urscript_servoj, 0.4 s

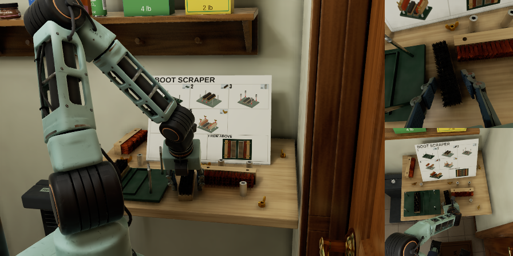R joints -60 36 -61 136 -74 -41 -113, 483 106 849, 46 26 -85, 48 -88 -1, 61. Torso joints 293. Base. Camera -380 -496 1414, 78 52 -35, 54 -84 -5
servoj([-1.0385, 0.6241, -1.0639, 2.3817, -1.2904, -0.7116, -1.9783])
rq_move(143)
set_torso([0.293])
set_base([0.000, 0.000, 0.0000])

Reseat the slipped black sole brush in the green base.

servoj([-1.0442, 0.6215, -1.0674, 2.3818, -1.2933, -0.7094, -1.9738])
rq_move(204)
set_base([0.000, 0.000, 0.0001])
